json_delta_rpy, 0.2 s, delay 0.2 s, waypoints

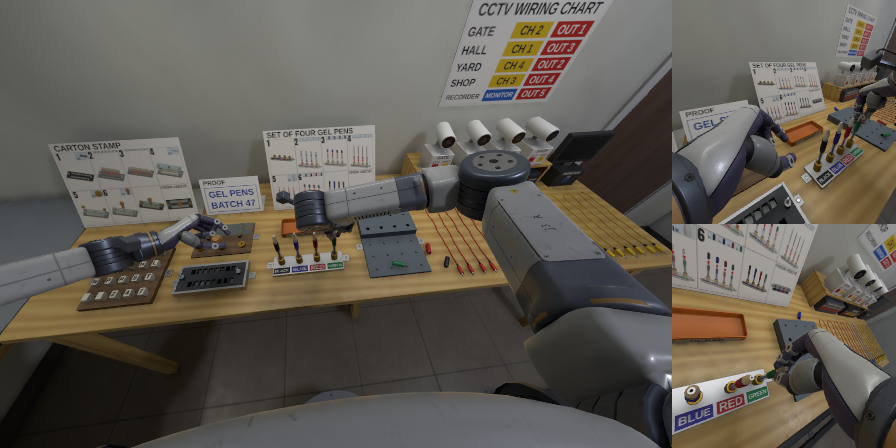R 540 -52 137, 1 1 -100, 76 -64 0, 3, tips 14 38 125, 23 54 126, 7 57 125, -10 43 56, -22 42 51. L 534 249 175, 3 -73 -68, -92 24 -30, 10, tips 15 -29 124, 15 -64 125, 7 -44 74, -10 -40 66, -21 -39 60. Base. Head -7 49. Camera 128 -9 655, 66 -8 -75, -12 -99 0

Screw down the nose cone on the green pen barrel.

{"right": {"position": {"x": -0.4, "y": -0.8, "z": -0.1}, "rotation": {"roll": -0.5, "pitch": 0.2, "yaw": -17.4}, "grip": 0.00, "thumb": {"thumb_x": 1.8, "thumb_y": 11.0, "thumb_z": -3.4}, "index": {"index_x": -1.0, "index_y": -5.0, "index_z": -2.2}, "middle": {"middle_x": -1.0, "middle_y": -4.6, "middle_z": -2.9}, "ring": {"ring_x": -0.1, "ring_y": 0.3, "ring_z": -0.1}, "little": {"little_x": 0.5, "little_y": -0.4, "little_z": 0.5}}, "left": {"position": {"x": -0.3, "y": -0.7, "z": 0.6}, "grip": 0.11, "thumb": {"thumb_x": 0.0, "thumb_y": 0.5, "thumb_z": 0.0}, "index": {"index_x": -0.1, "index_y": -0.2, "index_z": 0.0}, "middle": {"middle_x": -0.1, "middle_y": 0.1, "middle_z": -0.7}, "little": {"little_x": 0.3, "little_y": 0.0, "little_z": 0.1}}, "base": {"forward": 0.0, "left": 0.3, "turn_left": 0.0}}
